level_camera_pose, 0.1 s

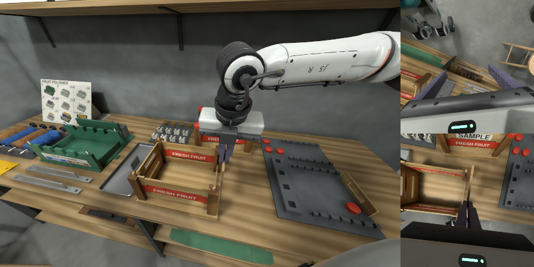R 71 298 274, 5 98 19, 98 -1 -20, 5. L -463 229 77, 0 100 0, -94 0 -34, 128. Base. Camera 526, 0 60 80, 100 0 0
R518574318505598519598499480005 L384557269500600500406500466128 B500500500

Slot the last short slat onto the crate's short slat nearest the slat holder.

R513576317504598518598500480000
